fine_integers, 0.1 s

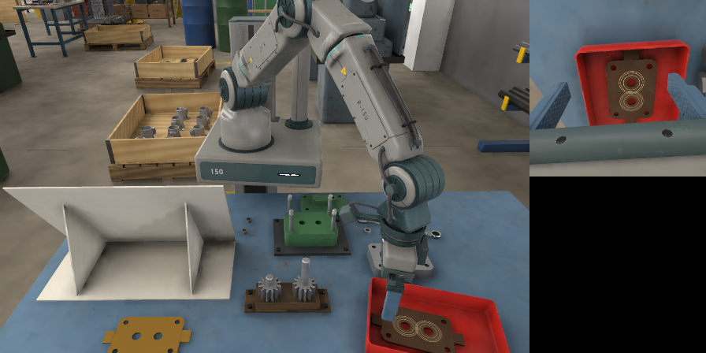R 546 330 123, 0 0 -100, -99 15 0, 108. Base. Camera 1039 165 635, -86 -10 -51, -11 99 -1
54648,32989,12274,20453,-23843,80,10766,0,0,0

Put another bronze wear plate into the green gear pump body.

55480,27355,13501,20735,-23618,78,10765,-13,-1,3
